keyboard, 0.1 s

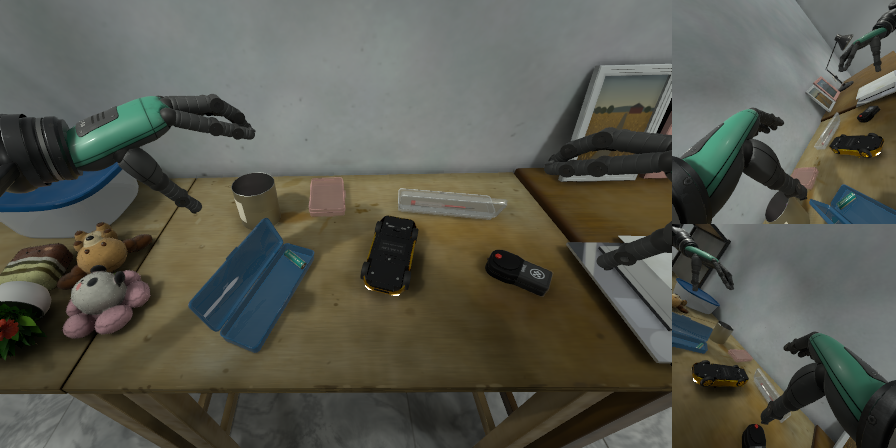R 258 204 242, -40 74 54, -44 -67 60, 96, tips 15 -12 123, 21 102 125, 4 106 125, -13 107 121, -28 105 102. L -151 189 320, 57 74 37, -63 68 -38, 96, tips 15 12 123, 21 -105 125, 4 -106 125, -13 -106 121, -28 -103 103. Base. Head 5 25. Camera 418, -2 67 75, 100 2 0

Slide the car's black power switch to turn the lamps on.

esc
